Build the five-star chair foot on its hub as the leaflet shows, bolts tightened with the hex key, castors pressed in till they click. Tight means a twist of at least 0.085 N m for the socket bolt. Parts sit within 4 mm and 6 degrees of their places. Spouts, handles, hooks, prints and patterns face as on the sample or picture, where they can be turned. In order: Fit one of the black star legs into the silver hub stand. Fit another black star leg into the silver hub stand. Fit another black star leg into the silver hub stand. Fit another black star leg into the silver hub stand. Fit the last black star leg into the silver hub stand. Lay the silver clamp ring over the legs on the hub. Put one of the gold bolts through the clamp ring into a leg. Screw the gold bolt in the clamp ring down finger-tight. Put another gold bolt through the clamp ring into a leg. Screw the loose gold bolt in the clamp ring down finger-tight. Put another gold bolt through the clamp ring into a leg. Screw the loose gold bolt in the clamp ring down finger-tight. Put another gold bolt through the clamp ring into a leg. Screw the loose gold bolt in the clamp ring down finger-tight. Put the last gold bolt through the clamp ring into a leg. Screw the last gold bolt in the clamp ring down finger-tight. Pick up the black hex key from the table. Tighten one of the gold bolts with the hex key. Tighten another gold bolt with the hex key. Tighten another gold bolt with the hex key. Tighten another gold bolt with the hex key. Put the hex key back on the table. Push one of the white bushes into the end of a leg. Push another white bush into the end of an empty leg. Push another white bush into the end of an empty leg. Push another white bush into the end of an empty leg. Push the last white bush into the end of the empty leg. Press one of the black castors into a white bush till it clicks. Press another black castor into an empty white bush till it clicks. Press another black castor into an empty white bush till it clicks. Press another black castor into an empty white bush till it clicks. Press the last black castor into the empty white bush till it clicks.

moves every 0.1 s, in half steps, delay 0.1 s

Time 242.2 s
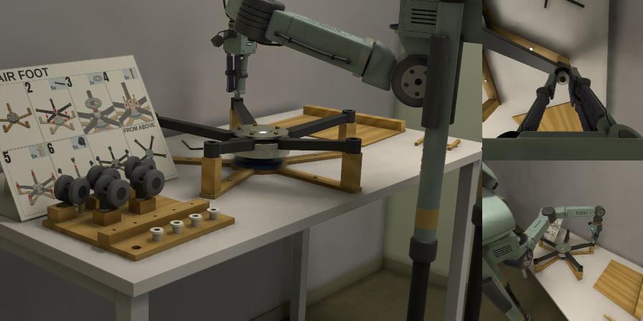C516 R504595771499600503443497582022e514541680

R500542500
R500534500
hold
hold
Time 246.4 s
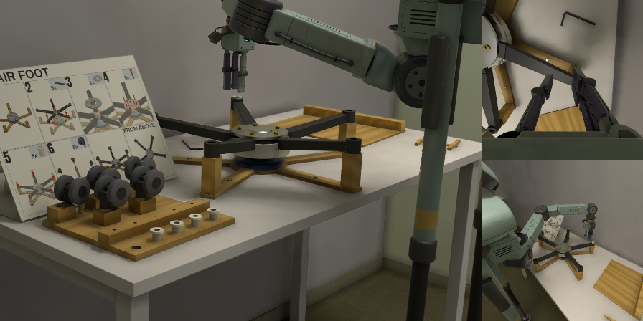C516 R503590758499600503443497582034e512538666

B496506500
B492512500
B487519500
B482525501
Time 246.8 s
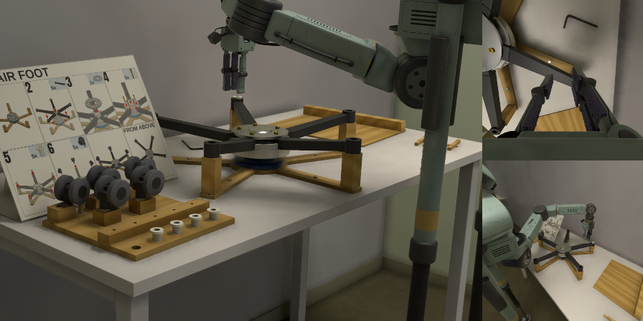C516 R502590753499600503443497582034e511538662

B478531501
B475535501
B473539500
B471542500
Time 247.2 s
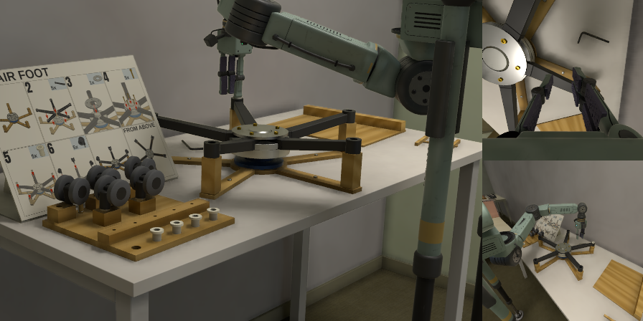C516 R501590738499600503443497582034e510538650

B469544501
B469543501
B469543501
B471541501
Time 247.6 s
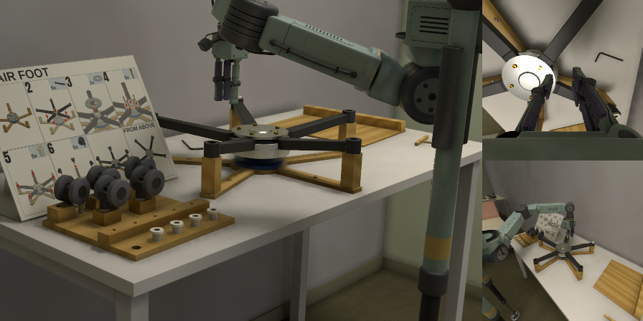C516 R498590716499600503443497582034e508538628

B473539501
B476535500
B478531500
B482526500
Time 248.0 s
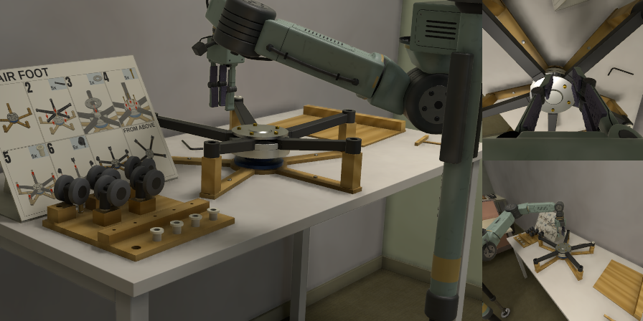C516 R496590695499600503443497582034e505538604

B485520501
B490514501
hold
hold
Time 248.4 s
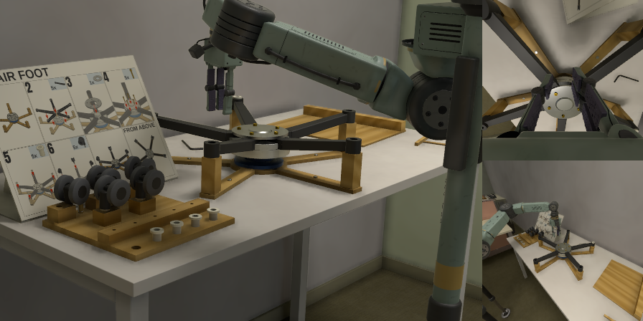C516 R495590687499600503443497582034e504538597

hold
hold
hold
hold
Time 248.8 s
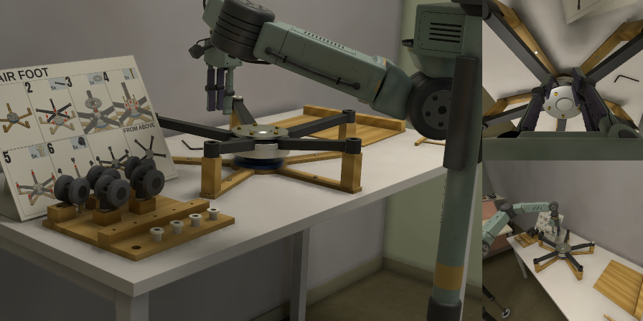C516 R495590688499600503443497582034e504538597

hold
R498498488500504500500
R497496470500508500500
R495492441500516500500
R492490419500524500500
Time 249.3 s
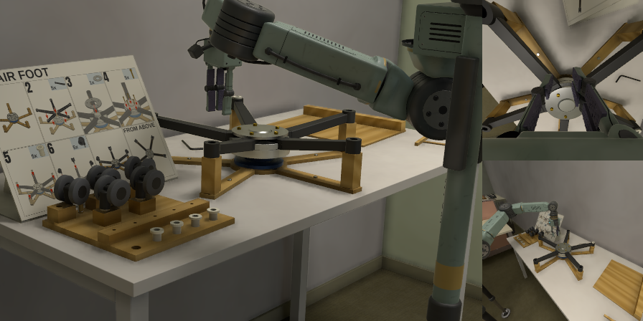C516 R494590685499600503445497583034e504538594

R489490395498530501500
R489494378498534499500
R487502366498536499500
R488508368498538499500
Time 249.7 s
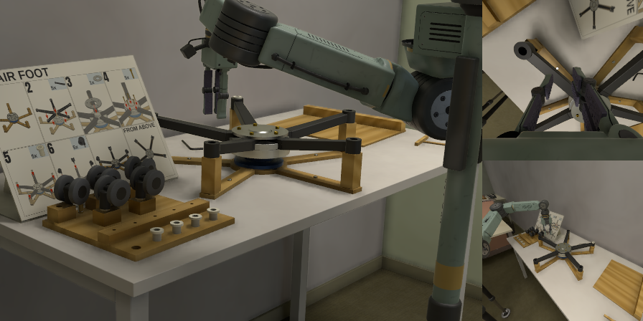C516 R492588665499600503463497593034e505538574

R488516368498538499500e526536384
R488524368498538499500e533540386
R489532372498536499500e539542394
R487538374498536499500
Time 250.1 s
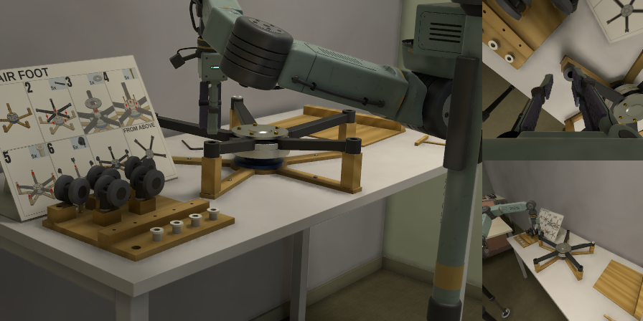C516 R490592635500600502492498600034e513546544

R488546376498538499500
R488552376498538501500
R490556384498536501500
R489560388496534501500
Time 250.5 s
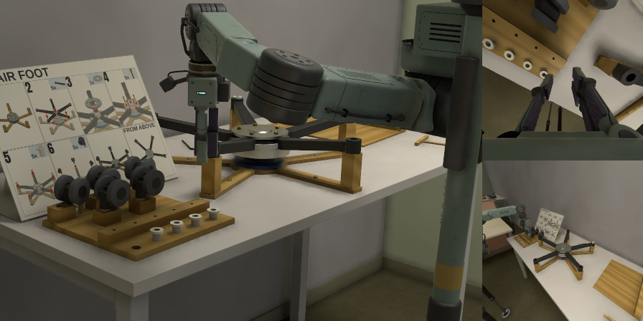C516 R487600612500600502515498599034e521553529

R490562411496530501500
R494560437498522501500
R496550466500512500500
R498534488
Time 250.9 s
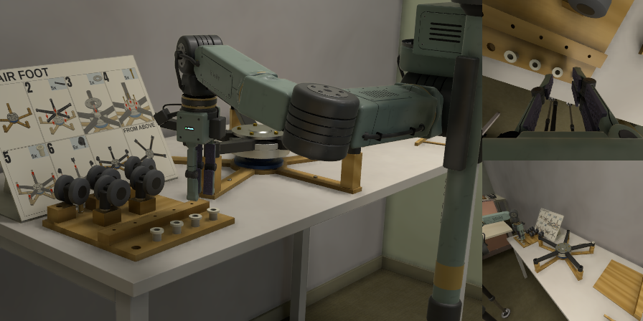C516 R486613594500600501535499594034e532562516

R499520498
hold
hold
hold
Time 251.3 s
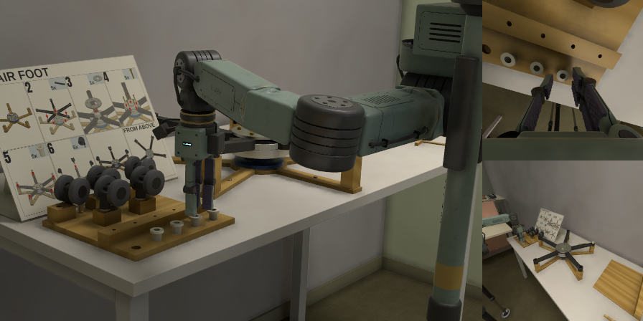C516 R485617592500600501537499593034e534565515

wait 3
R500506500498500499500
R500514500
R498516501
R498514501
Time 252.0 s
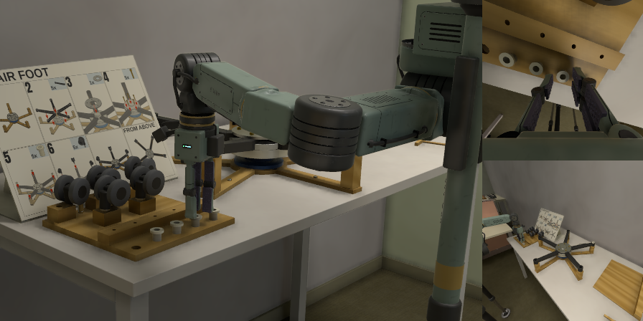C516 R485619592500600500537500593034e533565516

R501508502
R501504502
hold
R500500500500500500466
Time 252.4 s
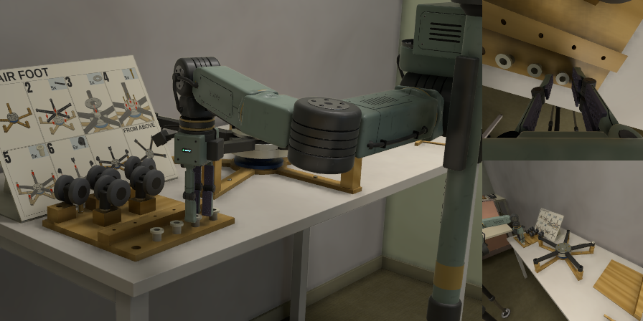C516 R485620592500600500537500593034e533566516

hold
hold
hold
hold
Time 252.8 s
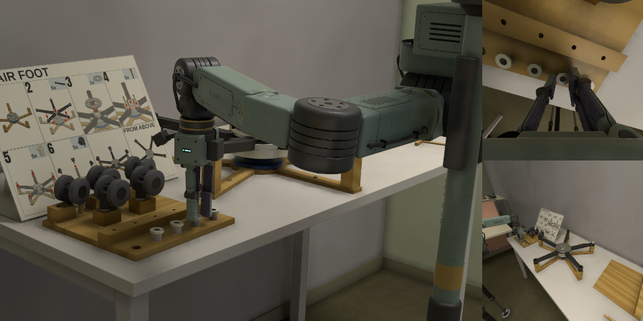C516 R485620592500600500537500593023e533566516

hold
hold
hold
hold
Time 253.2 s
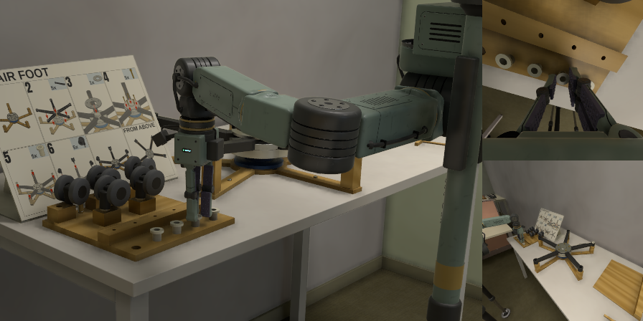C516 R485620592500600500537500593022e533566516

hold
R500488500
R502472501
R514450512
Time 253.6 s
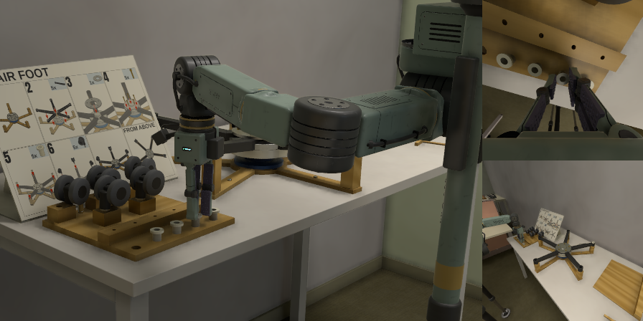C516 R485619592500600500537500593022e533566516

R531438528
R560444553e484472515
R584460571e474480525
R598472581
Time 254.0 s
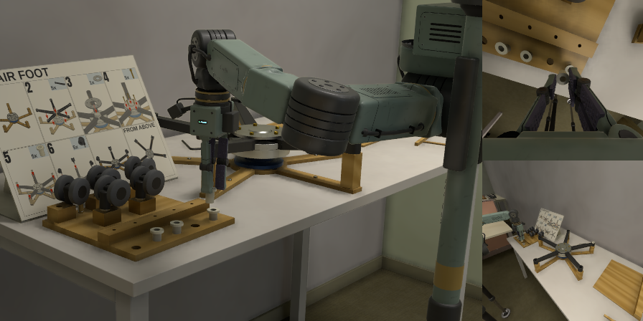C516 R497607602499600500537501593022e530559519

R598474583
R601472587
R599472585
R596474584
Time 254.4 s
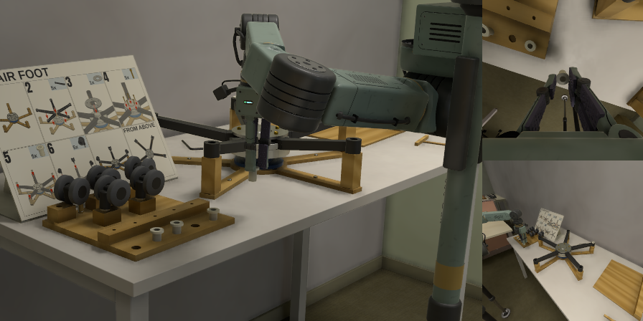C516 R514602617499600499537501593022e523553526

R599474585
R599472585
R599472585
R599472585e463450620
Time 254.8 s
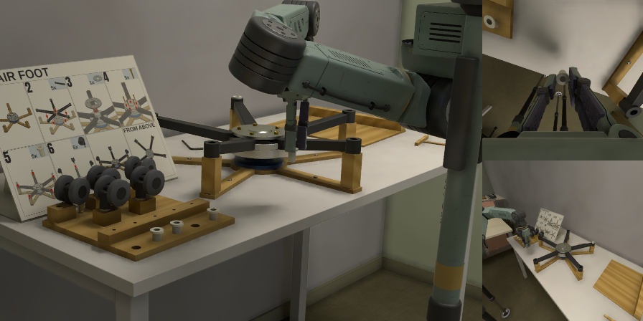C516 R534596634499600499537501593022e513543544

R599472585e462472632
R597472588e468482643
R597474586e479490652
R585476575e488498635
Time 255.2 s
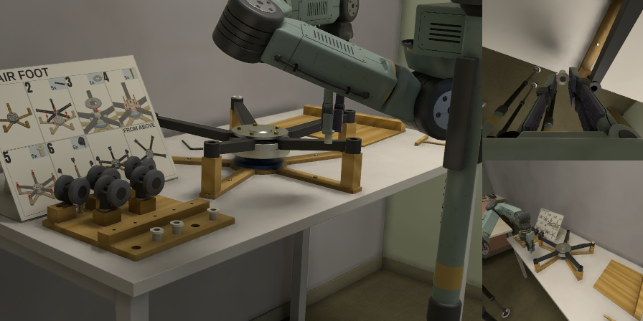C516 R554591651500600499537501593022e506535572

R570484560e501496608
R544500537
R522514518
R506514507
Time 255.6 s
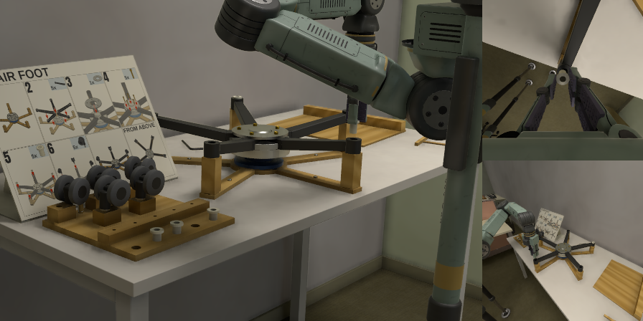C516 R567589662500600499537501593022e506533595

R501506502502500499500
R498500501502500499500
hold
R500500500
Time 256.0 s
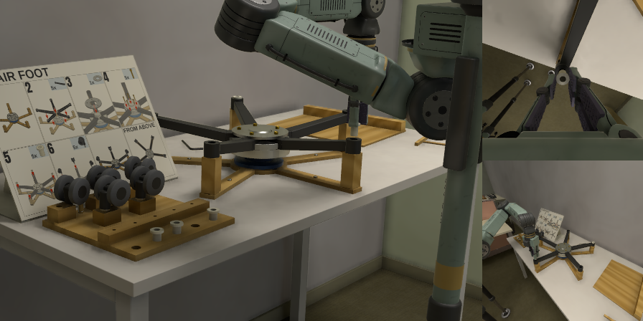C516 R567590662500600500537499593022e506533596

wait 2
R499502498
R499506498502500499500
R499508498
R500510500
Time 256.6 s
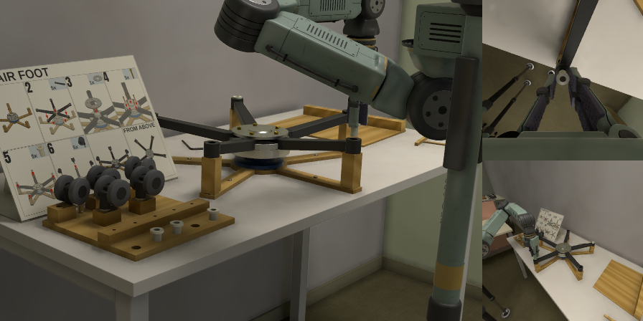C516 R567591662501600501537499593022e506533595

R500514500
R500518500
hold
hold
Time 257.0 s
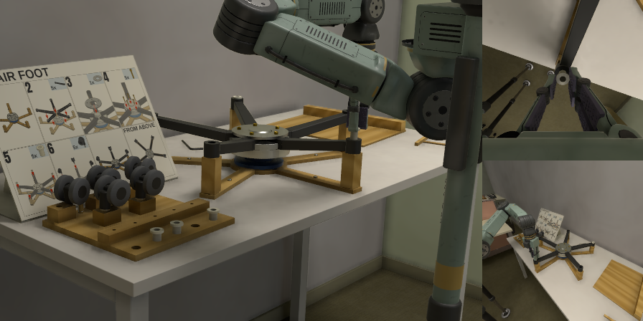C516 R567593662501600501537499593022e505534595

hold
R500514500
R500522500
R498528501
R498532501
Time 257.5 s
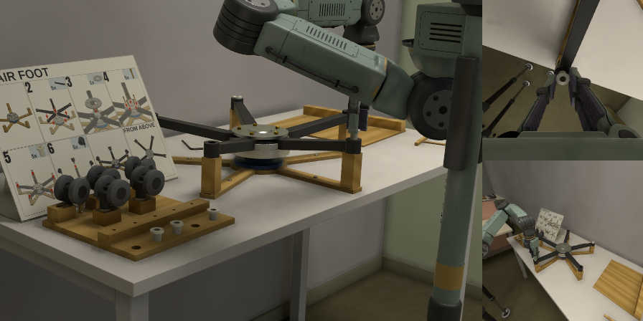C516 R567594662501600502537498593022e505535595

R500534500
R500534500
R500528500
hold
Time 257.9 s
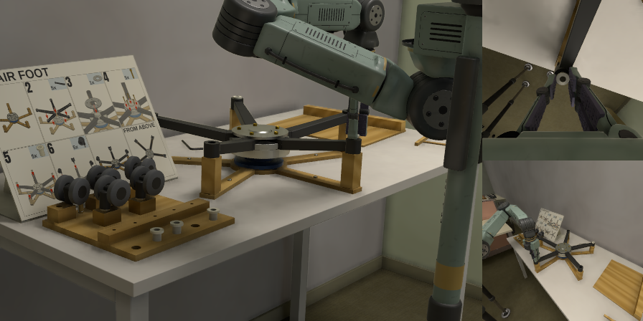C516 R567597662501600502537498593022e505536595

hold
hold
R500508500
R500502500499500498510
R500500500499500498508
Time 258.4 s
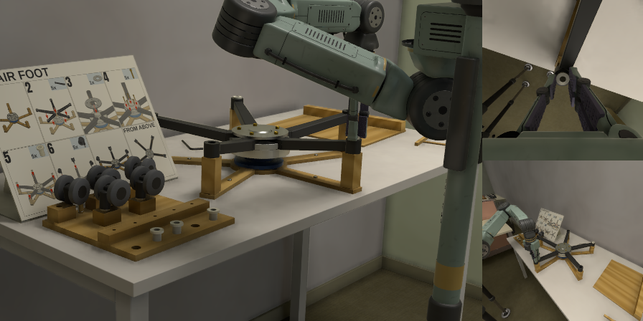C516 R567598662501600502537498593022e505536595

hold
hold
hold
R500490500
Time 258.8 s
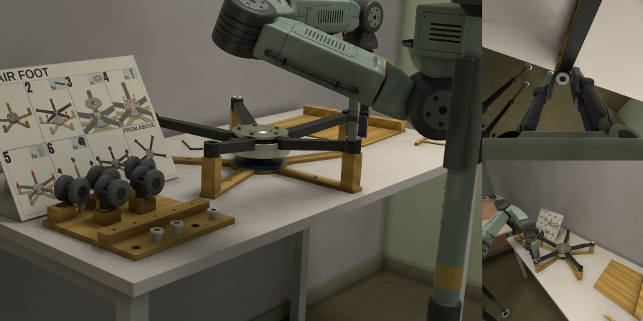C516 R567598662501600501537498593030e505536595

R500482500500500500470
hold
R499496498
hold
